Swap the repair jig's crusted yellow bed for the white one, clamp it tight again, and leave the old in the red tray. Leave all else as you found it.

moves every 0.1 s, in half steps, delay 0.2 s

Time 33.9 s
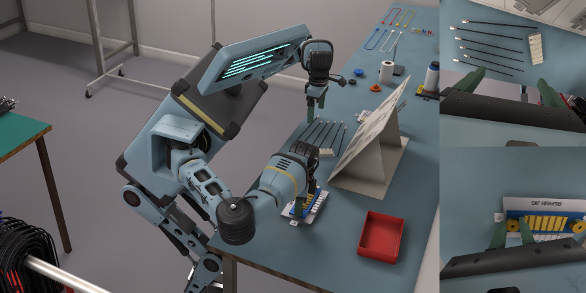C534 R555765554500600500501500600026e505722496 L582743660500600500453500412110e579707734

R498502499502418501500
R498502499500462500500
hold
hold
R498502499500546500513e499494502
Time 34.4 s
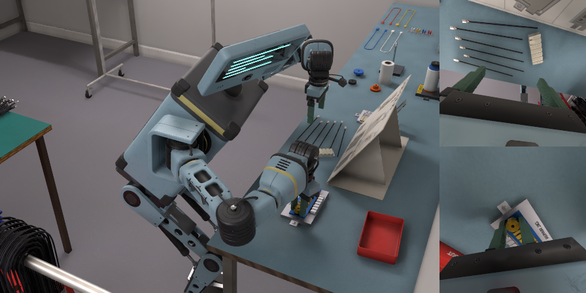C534 R555765554500600500436501577026e505723496 L582743660500600500453500412110e579707734

R498502499500594500500
R500502500500610500500
R500500500500608500500e502496501
R502500501500608500500
R500500500499608502500
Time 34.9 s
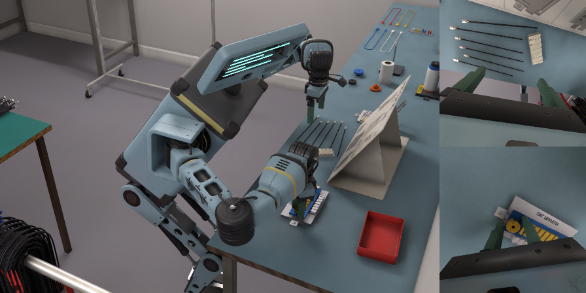C534 R554766554500600500497500600039e504722496 L582743659500600500453500412110e579706734

R501500498499610502500
R500500500500610500500e498494499
R500500500500608500500
R501500498499608502500
R500500500499608502500
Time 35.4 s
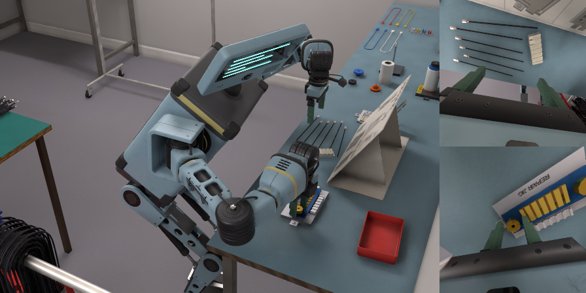C534 R554766554500600500585499553039e504722496 L582743660500600500453500412110e579707734

R500500500497608500500e502492501
R500500500497610500500
R500500500500608500500
R500500500500608500500
R500500500500608500500e500494500
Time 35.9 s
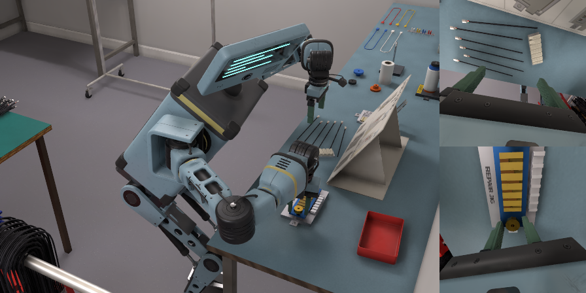C534 R555766554500600500588500453039e504722496 L582742660500600500453500412110e579706734

R500500500499610502500
R500500500499608502500
R502500501500608500500
R500500500500608500500e497494498
R500500500500610500500
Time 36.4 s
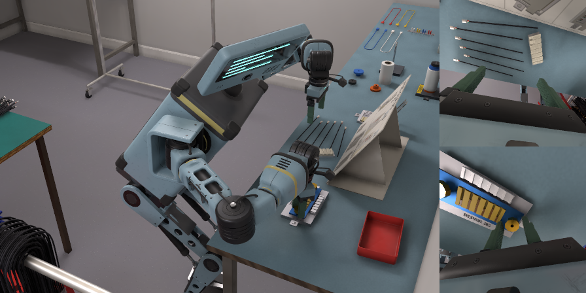C534 R555766554500600500505500400039e505721496 L582743660500600500453500412110e579707734

R500500500500594500460
R500500500500516500500
R500500500500434500500
R498500499500398500500e498498499
R498500499500390500500
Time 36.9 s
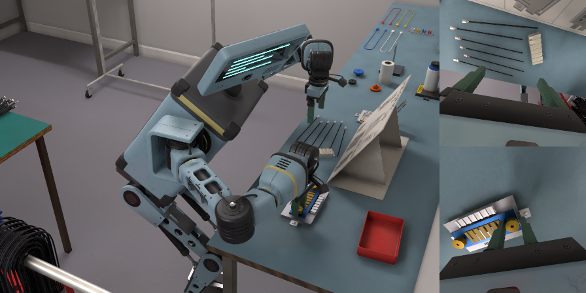C534 R555766554500600500451500413027e505721496 L582743660500600500453500412110e579707734

R498500499500390500500
R498500499500390500500e498500499
R498500499500390500500
R497500498500392500500
R497500498500392500500e498500499
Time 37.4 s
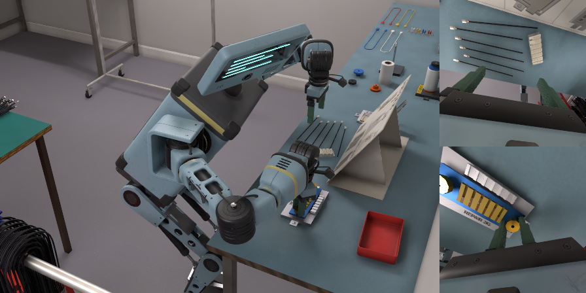C534 R555766554500600500551500414027e505721496 L582742660500600500453500412110e579706734

R497500498502390501500
R497500498502390501500
R498500499500392500500e498500499
R500500497500390500500
R500500497500390500500
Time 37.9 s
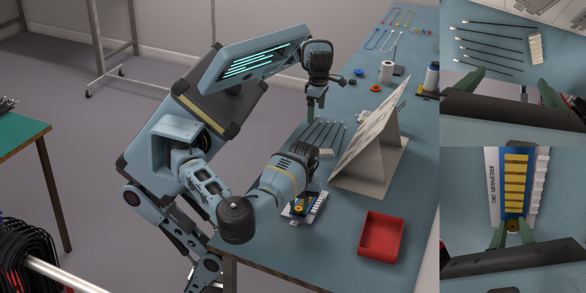C534 R555765554500600500600500500026e505722496 L582743660500600500453500412110e579706734

R500500497500390500500e500500500
R500500497500390500500
R500500497501392498500
R500502497503390500500e497500498
R500502497502388501500
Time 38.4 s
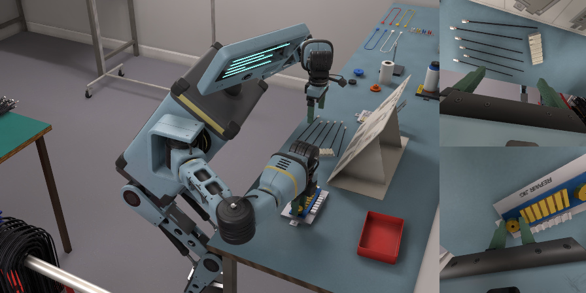C534 R555765554500600500550500586026e505723496 L582743660500600500453500412110e579706734

R498502499500390500500
R498502499501390498500
R498500499501398498500e499498502
R500496500500438500500
R500494500500478500500
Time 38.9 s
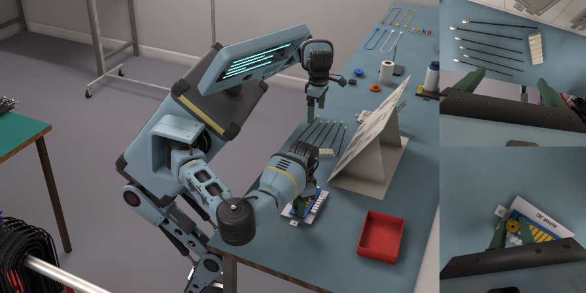C534 R555765554501600500451500587026e505723496 L582743660500600500453500412110e579706734

R500494500
hold
hold
hold
R500488500
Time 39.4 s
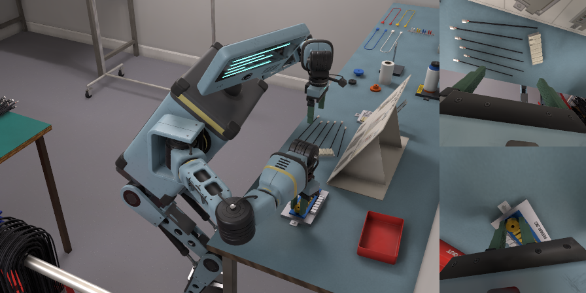C534 R555764554501600500435500576026e505722496 L582743660500600500453500412110e579706734

R500476497500506500500
R496472488500530500500
R491476474500558503500
R488484465499580502500
R486494461500592500500e463490484
R485500458500598500500e458490483
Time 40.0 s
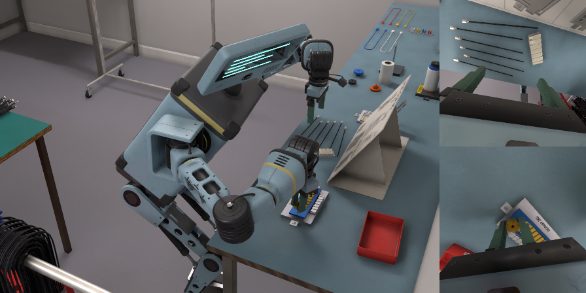C534 R553759550500600500462500592026e501720494 L582743660500600500453500412110e579706734

R485500458499600502500e460492484
R485500458499598502500
R485500458499598502500
R485500458497598500500
R485502458497598500500
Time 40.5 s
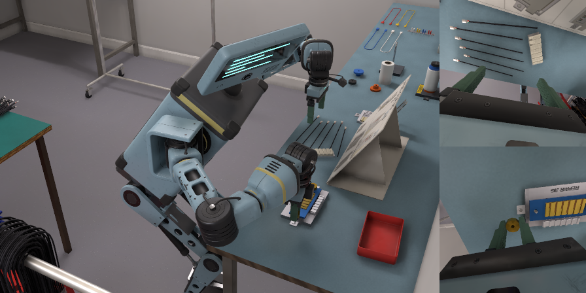C534 R550759539500600500552500585026e490718490 L582743660500600500453500412110e579706734

R488518462500590500500e462502491
R490534466500576500500e464504492
R492544480499546502500
R497548493
R500542500
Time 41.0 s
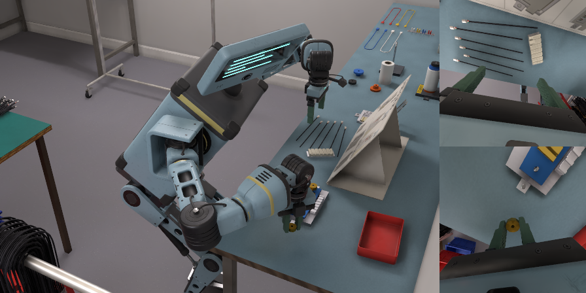C534 R546763528500600500598500520026e481720487 L582742659500600500453500412110e579706734

R500528500
R500514500
hold
hold
R500502500500500500516
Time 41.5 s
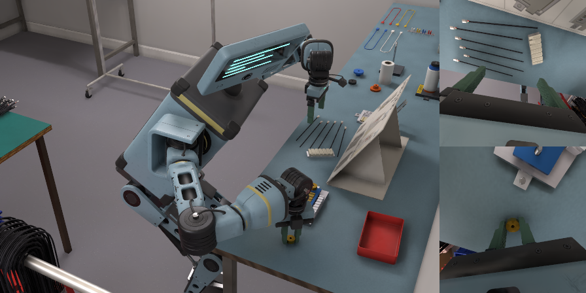C534 R546772528500600500598500518026e481722487 L582743660500600500453500412110e579706734

hold
hold
hold
R500486500
R500464500
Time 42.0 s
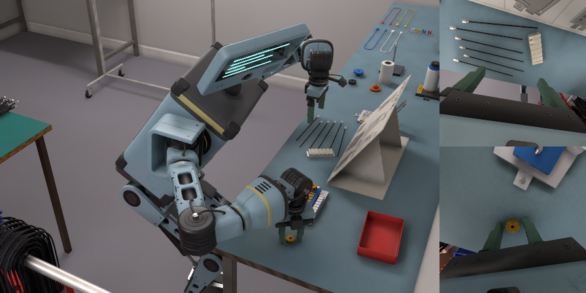C534 R546772528500600500598500518042e480723487 L582743660500600500453500412110e579706734

R504444508501512498500
R509434519500530500500
R514446532500552500500
R521472547500578500500e542476510
R524494553499592502500e547466513
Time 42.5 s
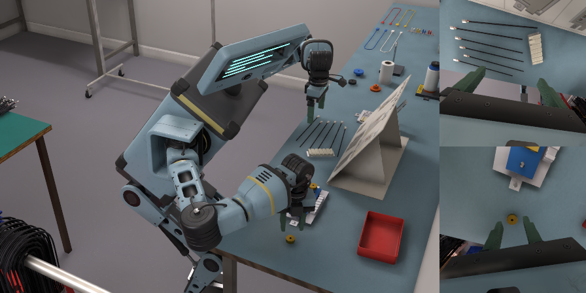C534 R548758532501600500600499495042e485718488 L582743660500600500453500412110e579706734

R525500554499594502500e552476517
R525500554500596500500e551488518
R525500554500596500500e551490521
R525500554500596500500e550488523
R525502554500598500500e550490526
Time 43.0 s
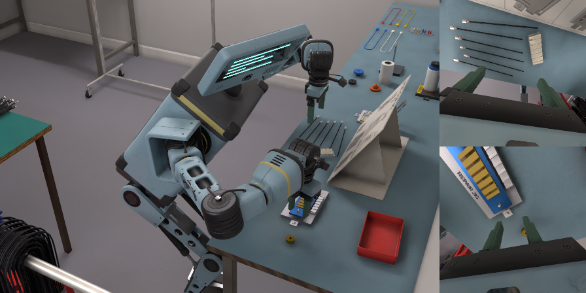C534 R554757547500600499558499419042e499712493 L582742659500600500453500412110e579706734

R525500554500598500500e549490527
R526498557500600500500e550490530
R526500557502600501500e551486536
R526500557500600500500
R526500557500600500500
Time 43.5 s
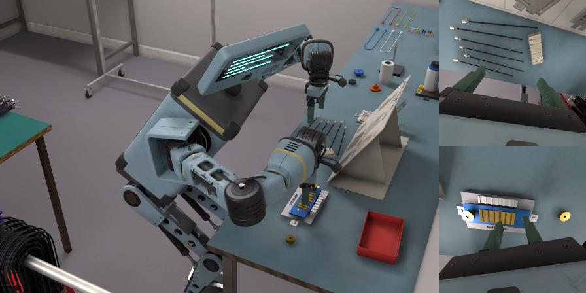C534 R561758563500600500468500405042e514709502 L582743660500600500453500412110e579706734

R526500557500600500500
R526500557500600500500e542482542
R525500554500598500500
R522502549500588500500
R515510535500562500500
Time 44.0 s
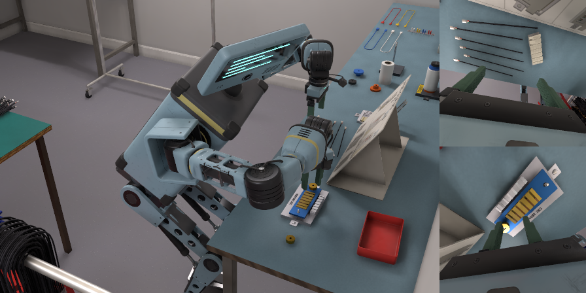C534 R568758578500600500404500471042e526705513 L582742660500600500453500412110e579706734

R509512519500534500500
R504508508501514498500
hold
R498500499500500500500
hold
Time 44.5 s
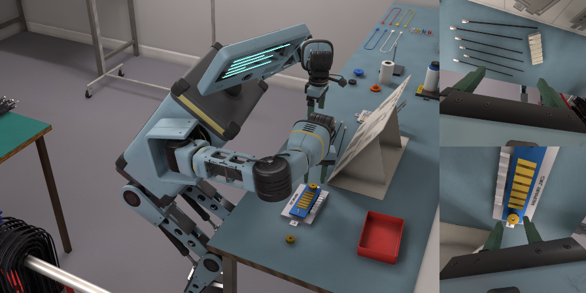C534 R570760584500600500400500502042e530706517 L582743659500600500453500412110e579706734

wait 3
R500512500500518500500
R500526500498536499500
R500530500498526499500
R500524500500508500460
R500514500500500500460
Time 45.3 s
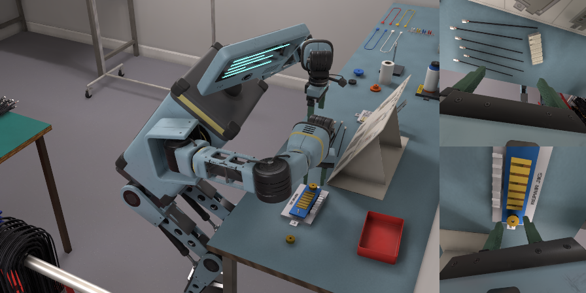C534 R570763584500600500402500518042e530707517 L582743660500600500453500412110e579706734

R500504500500500500463
hold
hold
hold
R500500500500450500500e500500500
R500500500500402500500
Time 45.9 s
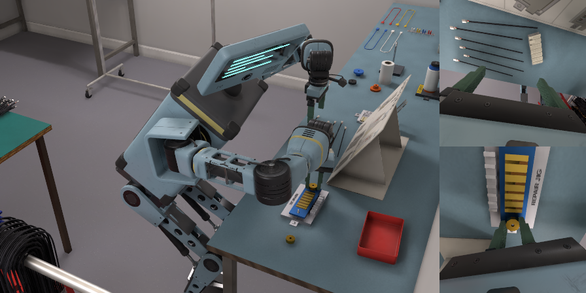C534 R570766584500600500402500520026e530708517 L582743660500600500453500412110e579706734

R500502500500386500500e502506501
R500502500502384501500
R500502500502384501500
R500502500500384500500e502506501
R500502500500384500500
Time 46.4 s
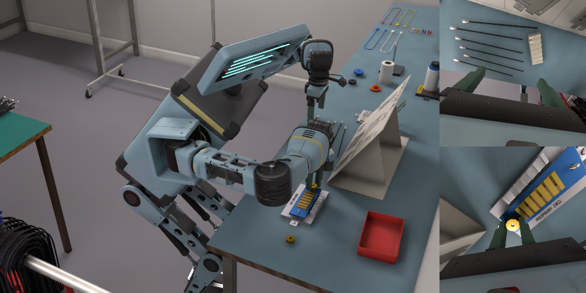C534 R570765584500600500425500433026e530711517 L582742660500600500453500412110e579706734

R498502499502386501500
R498502499502386501500e498506496
R498502499502384501500
R498502499502382501500
R498502499502384501500e498506496
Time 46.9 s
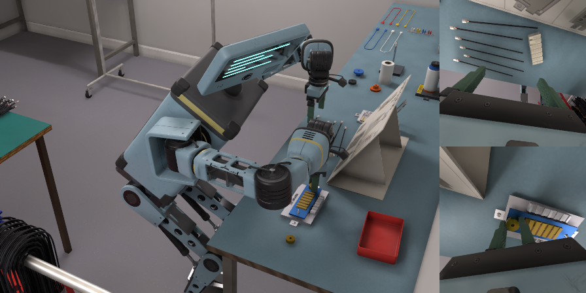C534 R570765584500600499526499403026e530712517 L582743660500600500453500412110e579706734

R500502497502386501500
R500502497502386501500
R500502497500384500500e500504500
R500502497500384500500
R500502497500384500500
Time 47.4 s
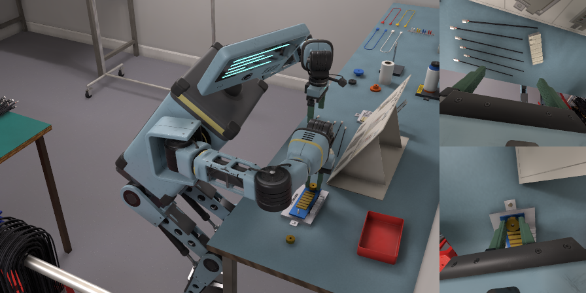C534 R570765584500600500598500481026e530714517 L582743660500600500453500412110e579706734

R500502497500386500500e500504500
R500502497500386500500
R500502497502384501500
R500504497502384501500e500502500
R500504497500386500500
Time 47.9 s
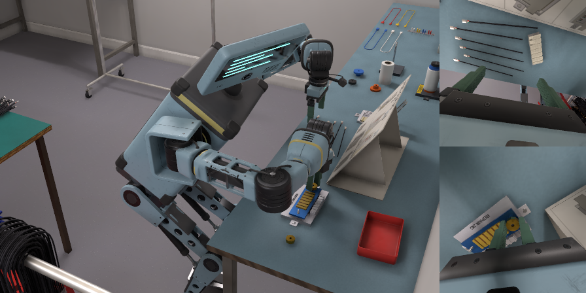C534 R570765584500600499561500579026e531716517 L582743660500600500453500412110e579706734

R501504498500384500500
R501504498502384501500
R501504498502382501500e498504496
R501504498502392501500
R501504498502436501500
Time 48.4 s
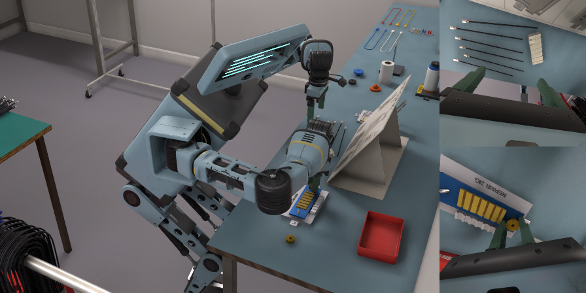C534 R570765584500600499456501590026e531716517 L582743660500600500453500412110e579706734

R501504498502478501500
hold
hold
R500504500500548500514
R500504500500596500500e498494499
